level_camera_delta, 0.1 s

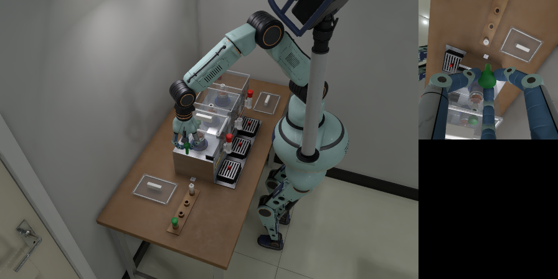R -108 1028 962, -1 100 0, -88 -1 48, 23, tips 0 -20 146, 16 9 145, -17 11 146. Base. Camera 2078, -1 72 69, 100 2 0

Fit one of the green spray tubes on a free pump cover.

R510457529501499499486t500508497i493496497m509493495 B500500500
